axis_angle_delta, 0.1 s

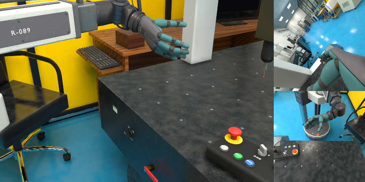R 421 -518 1035, 27 -95 -14, -91 -20 -35, 93, tips 15 -10 122, 21 103 119, 4 105 123, -13 105 119, -28 101 98. Camera -359 -594 1250, 86 24 -45, 26 -96 -1

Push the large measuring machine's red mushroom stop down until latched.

position: 0.0 0.0 -2.2
